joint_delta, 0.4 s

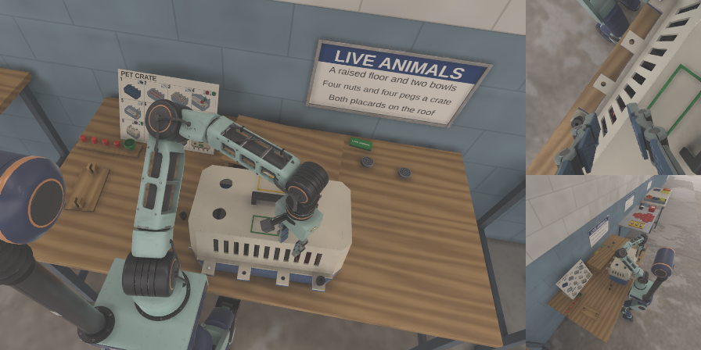R joints -8 53 -113 116 48 92 102, 183 -317 346, 0 0 -100, 62 79 1, 39. Torso joints 315. Base. Camera -223 -269 1192, 58 6 -81, 17 -98 5

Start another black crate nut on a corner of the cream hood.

R499500499501500500501500 B500520500
